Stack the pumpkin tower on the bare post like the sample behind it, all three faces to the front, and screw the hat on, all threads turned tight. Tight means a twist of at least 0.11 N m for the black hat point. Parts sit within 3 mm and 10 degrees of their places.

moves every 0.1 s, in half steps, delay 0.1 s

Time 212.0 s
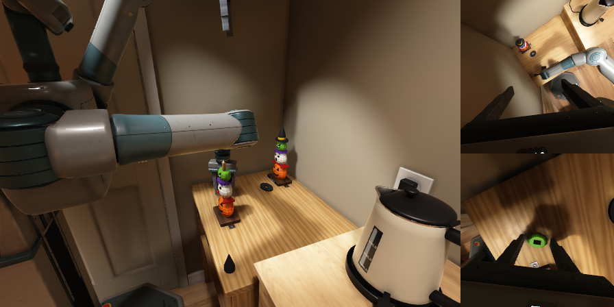C522 R490646470500600500598500480069e505543394 L501473483507600499491500400128e431443441

R500500497500500500480
hold
hold
R498498499
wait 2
R500468497500494500500
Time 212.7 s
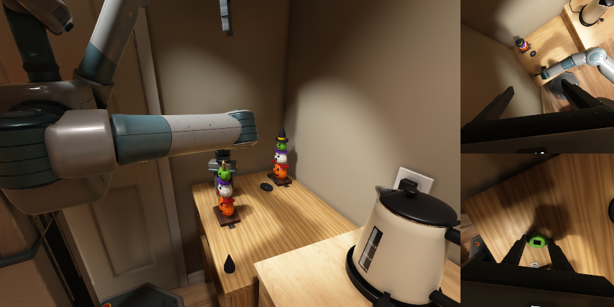C522 R490646470500600500598500480056e505543394 L501473483507600499491500400128e431443441

R499434494500486500500e509454494
R502398491500464500500
R502380484500442500500
R503376480500422500500
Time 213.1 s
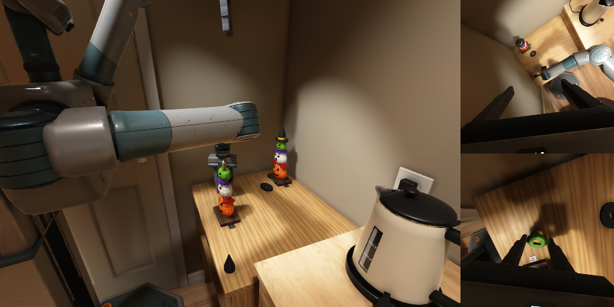C522 R490637470500600500600500491056e506538393 L501473483507600499491500400128e431443441

R504378475500410500500
R506384472498404499500
R504386471497402500500
R507388468497400500500
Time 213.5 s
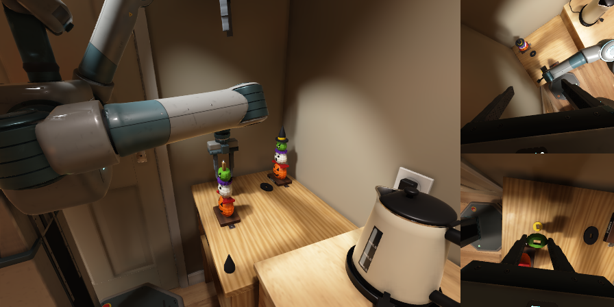C522 R491618466501600501593499537056e510526388 L501473483507600499491500400128e431443441

R507390465499400502500
R507390460499398502500
R507392458500398500500
R507394455500398500500e513448452
